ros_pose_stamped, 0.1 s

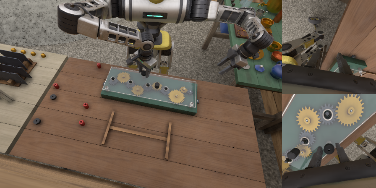R 295 -38 923, -1 -1 -100, -67 -74 1, 40. L 260 373 948, -3 -37 -93, 100 -9 0, 48. Base. Camera 809 -50 1559, -51 0 -86, -4 100 2
right_pose: {position: {x: 0.2954, y: -0.0384, z: 0.9234}, orientation: {x: 0.933, y: -0.360, z: -0.003, w: 0.004}}
right_gripper: {position: 0.0400}
left_pose: {position: {x: 0.2596, y: 0.3727, z: 0.9477}, orientation: {x: 0.724, y: 0.663, z: -0.139, w: 0.130}}
left_gripper: {position: 0.0483}
base: {forward: 0.0000, left: 0.0000, turn_left: 0.000}

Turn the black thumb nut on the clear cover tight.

right_pose: {position: {x: 0.2953, y: -0.0384, z: 0.9234}, orientation: {x: 0.993, y: -0.119, z: -0.002, w: 0.005}}
left_pose: {position: {x: 0.2597, y: 0.3727, z: 0.9476}, orientation: {x: 0.724, y: 0.663, z: -0.139, w: 0.130}}
base: {forward: -0.0002, left: 0.0000, turn_left: 0.000}
